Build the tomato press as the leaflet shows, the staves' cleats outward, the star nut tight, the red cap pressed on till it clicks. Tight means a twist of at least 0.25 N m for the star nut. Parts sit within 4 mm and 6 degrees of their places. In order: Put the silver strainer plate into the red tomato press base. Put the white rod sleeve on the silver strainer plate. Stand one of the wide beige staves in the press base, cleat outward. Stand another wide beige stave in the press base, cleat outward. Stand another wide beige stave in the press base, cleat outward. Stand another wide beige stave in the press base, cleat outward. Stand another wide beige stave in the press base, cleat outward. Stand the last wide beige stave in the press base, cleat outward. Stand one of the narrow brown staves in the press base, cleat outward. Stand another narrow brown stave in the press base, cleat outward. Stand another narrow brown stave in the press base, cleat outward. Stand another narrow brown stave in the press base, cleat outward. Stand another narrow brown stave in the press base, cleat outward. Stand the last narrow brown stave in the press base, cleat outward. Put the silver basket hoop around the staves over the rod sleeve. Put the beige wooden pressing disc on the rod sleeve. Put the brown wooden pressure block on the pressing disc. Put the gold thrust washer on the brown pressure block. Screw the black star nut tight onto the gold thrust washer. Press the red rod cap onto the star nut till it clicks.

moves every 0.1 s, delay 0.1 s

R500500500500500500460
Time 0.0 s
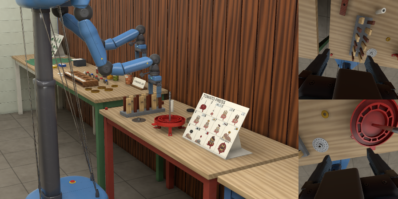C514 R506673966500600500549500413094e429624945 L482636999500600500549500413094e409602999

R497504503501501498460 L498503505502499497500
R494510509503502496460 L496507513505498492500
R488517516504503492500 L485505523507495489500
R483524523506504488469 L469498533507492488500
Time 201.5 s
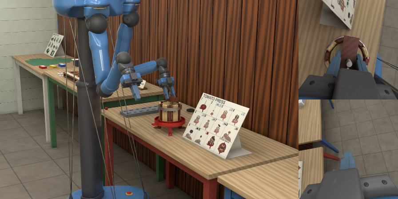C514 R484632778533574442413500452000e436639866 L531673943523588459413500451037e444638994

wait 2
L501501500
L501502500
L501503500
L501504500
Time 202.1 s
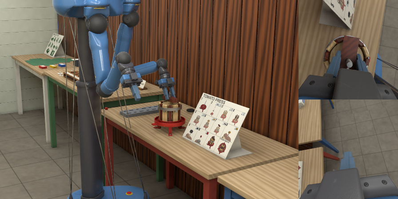C514 R484632778533574442413500452000e436639866 L531674943523588459413500451037e444638994

hold
L500501500
hold
hold
hold
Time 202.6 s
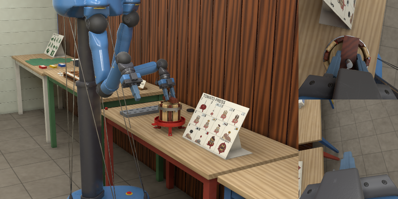C514 R484632778533574442413500452000e436639866 L531674943523588459413500451037e444638994

hold
hold
L500501501500500500510
L500501501500500500508
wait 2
L500500500
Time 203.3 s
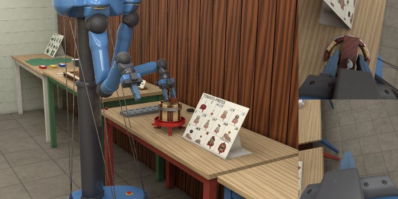C514 R484632778533574442413500452000e436639866 L531674943523588459413500451046e444638994

L500493500
L500484500500500500508
L500479501
L498478504500501500500
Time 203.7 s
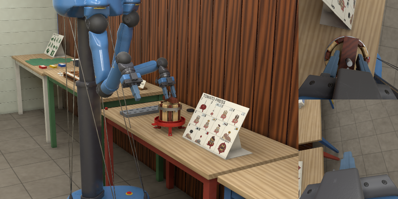C514 R484632778533574442413500452000e436639866 L531669943523588459413500451045e445638993

L497482513502505501500
L496488525504509502500
L500498534505512503500
L505506539505513503500
